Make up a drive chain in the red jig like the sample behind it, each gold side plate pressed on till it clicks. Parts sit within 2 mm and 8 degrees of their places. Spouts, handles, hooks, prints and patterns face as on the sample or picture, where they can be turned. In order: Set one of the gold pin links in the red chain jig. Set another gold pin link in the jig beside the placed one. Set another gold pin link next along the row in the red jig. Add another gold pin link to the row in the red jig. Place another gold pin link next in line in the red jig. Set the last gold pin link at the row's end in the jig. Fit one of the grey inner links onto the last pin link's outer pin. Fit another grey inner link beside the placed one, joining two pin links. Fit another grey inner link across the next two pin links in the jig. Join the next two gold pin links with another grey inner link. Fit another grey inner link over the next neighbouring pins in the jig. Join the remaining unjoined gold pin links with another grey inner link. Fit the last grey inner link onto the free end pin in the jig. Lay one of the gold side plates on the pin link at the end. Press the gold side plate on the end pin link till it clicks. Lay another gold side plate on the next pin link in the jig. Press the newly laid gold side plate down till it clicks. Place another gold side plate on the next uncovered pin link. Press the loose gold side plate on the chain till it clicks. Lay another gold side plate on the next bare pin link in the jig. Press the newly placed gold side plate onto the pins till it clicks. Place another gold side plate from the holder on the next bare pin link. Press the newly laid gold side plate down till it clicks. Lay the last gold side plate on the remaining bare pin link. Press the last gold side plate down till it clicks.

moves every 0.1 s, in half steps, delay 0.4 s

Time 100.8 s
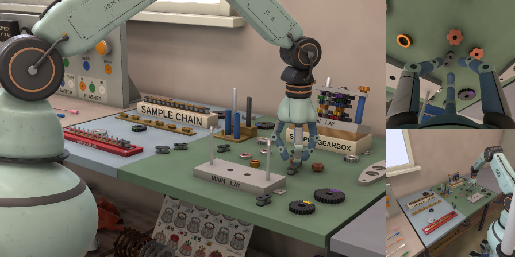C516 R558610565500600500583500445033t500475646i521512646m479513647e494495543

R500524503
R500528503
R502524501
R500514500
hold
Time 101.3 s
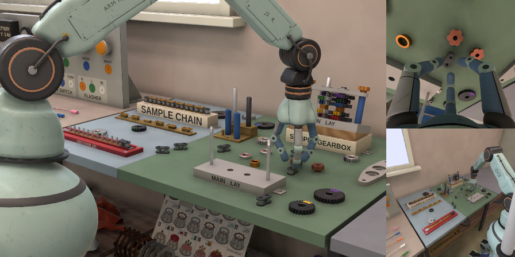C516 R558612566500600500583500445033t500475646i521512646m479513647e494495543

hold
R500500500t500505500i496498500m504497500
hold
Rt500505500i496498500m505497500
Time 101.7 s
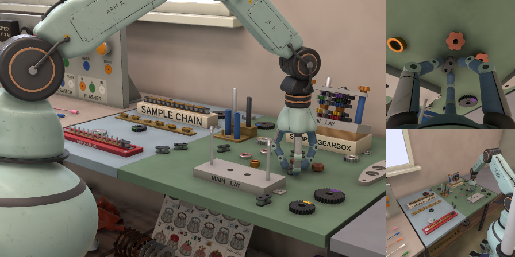C516 R558616566500600500583500445033t500475646i521512646m479513647e496498544

Rt500505500i496498500m505497500
Rt500501500i496497500m501500500
Rt500503499i497498499m504497498
Rt500508496i490494495m511493494
Rt500514493i484490490m518489490
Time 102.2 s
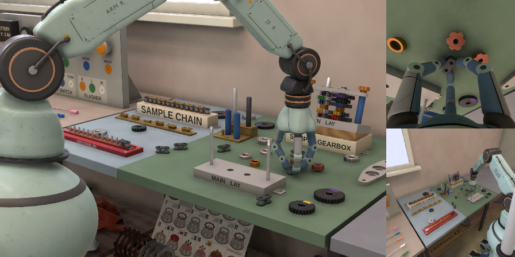C516 R558616566500600500583500445024t500480647i517510647m482510647e496498544

R500498500t500512494i489492493m512492493
R497486500i493491495m504494497
R492472504500498500500i495490496m501495499
R473456512500492500500m501494499
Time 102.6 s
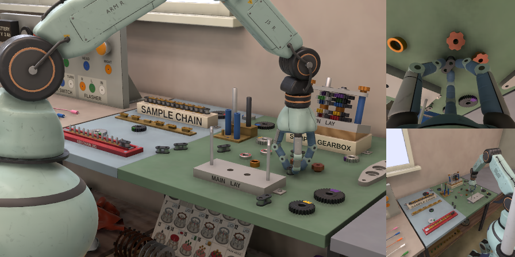C516 R558616566500600500583500445019t500481647i514510646m486509646e496498544

R450444523500484500500t500512494i496489495
R431448528500474500500
R419458534500466503500
R417468538500464503500t500514493i495488495m501493497
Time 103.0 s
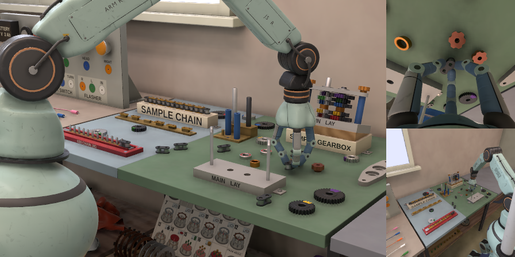C516 R557612567500600500584500446015t500481646i511510645m491508644e494496543

R417472538500464503500t500516493i493487494m502492497
R414474538500464503500t500515493i495488495m500493498
R414476538500464503500t500514494m499493499
R413482540499464504500i496489496m498494500
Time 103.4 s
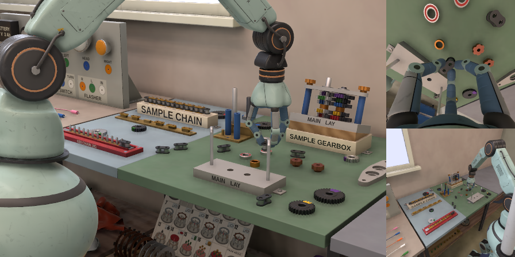C516 R541602573500600500594500465015t500481646i512509644m491507644e483484545

R411488538499464504500t500516493i495487495m500493499
R411496538500464503500t500518491i493486494m502492497
R411500538500464503500t500516492i495487495m500493498
R411506538500464503500t500513493i497489496m497494499
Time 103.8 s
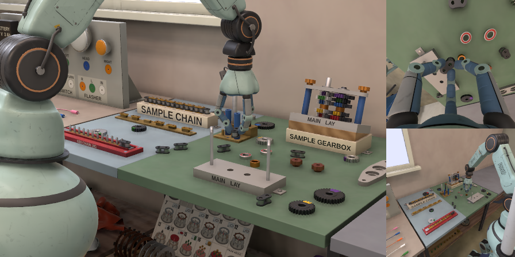C516 R523596581499600500600501492015t500480647i512509644m491507644e472475546

R411510538500464503500t500513494
R411512538499464504500t500515492i496489495m498493499
R411512538499464504500t500517492i496489496
R414512538500464503500i494487495m500492499
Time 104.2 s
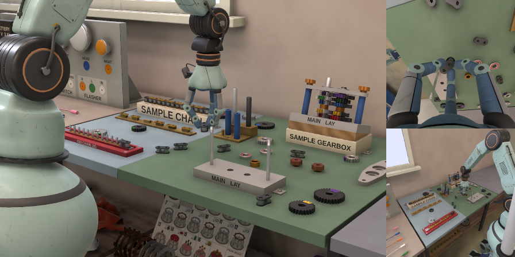C516 R503596589497600499598503519015t500480647i512508645m491506644e463471549

R411512538500464503500t501518491i493486493m501491497
R411512538499464502500t501514493i497489496m498494499
R411512538499464502500t501515493i495488495m499493499
R411512538500466503500t501514494i497490497m498495500
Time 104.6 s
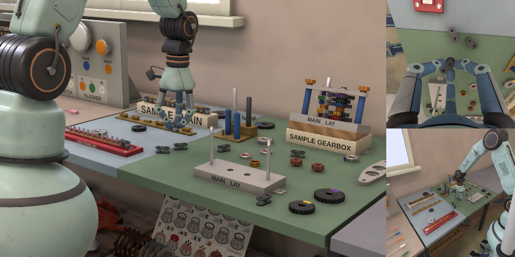C516 R484598597496600498589505545015t500480646i512508645m490506644e456469553

R411514538500466503500t501515493
R415514536499468502500t501517492i495488495m499493499
R420514533499474502500i497489496m498494499
R441514526500486503500t501515493
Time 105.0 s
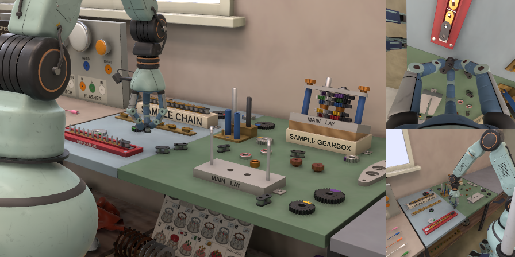C516 R464601605496600496574506568015t500480646i512508645m490506644e449470558

R466512515500494503500
R485506506
R496504502
R500502500
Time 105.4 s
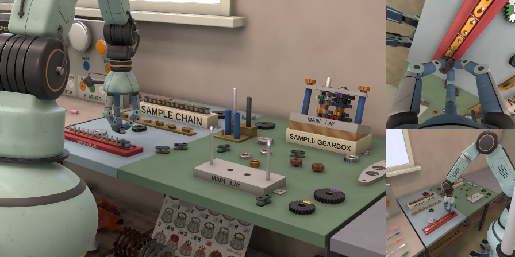C516 R447604613496600494557507582015t500480646i512508645m490506644e441472564

hold
hold
hold
hold
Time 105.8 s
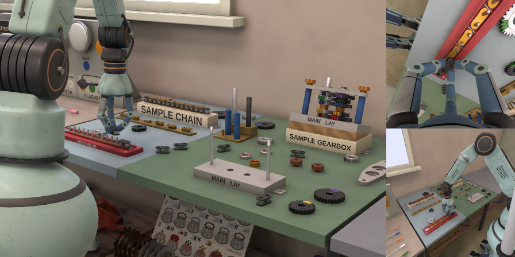C516 R444606614496600494556508582015t500480646i512508645m490506644e440474567

R499508502500496500500
R500518503500492500500
R500522503498490499500
R502522501498492499500
R500522500
R500518500
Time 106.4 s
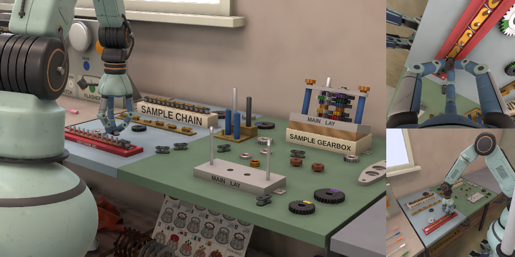C516 R444606614495600494555508583015t500480646i512508645m490506644e440474567

R500512500
hold
hold
hold
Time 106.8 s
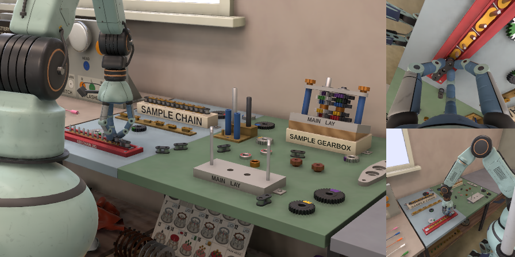C516 R444611614496600493551508586015t500480646i512508645m490506644e441477571

hold
Rt500508497i498495498m499497500
Rt500500499i499500500m501500500
Rt500498500i502501500m498501500
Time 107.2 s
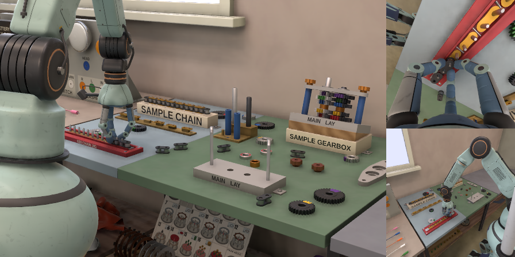C516 R444613614496600493551508586015t500480646i512508645m490506644e441478571

Rt500496500i504501500m496502500
Rt500497500i505501500m495502500
Ri503501500
Ri504502501m494503501
